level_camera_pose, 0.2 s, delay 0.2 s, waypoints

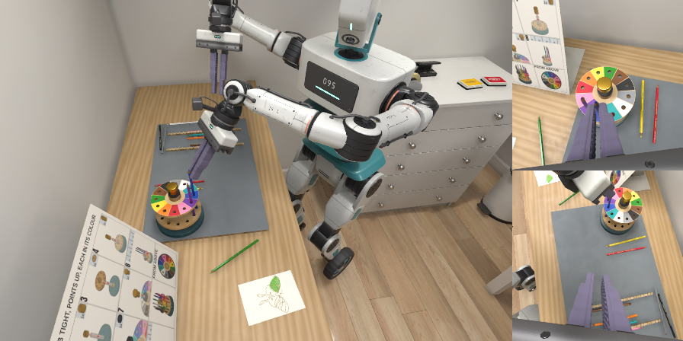R -110 482 824, -8 93 -36, -98 -1 19, 13. L -162 598 575, -49 83 -27, -49 0 87, 7. Base. Camera 1640, 1 71 70, 100 -2 0
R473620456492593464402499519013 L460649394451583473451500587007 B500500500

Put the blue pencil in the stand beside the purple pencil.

R472620456 L460654394452584473451500587000
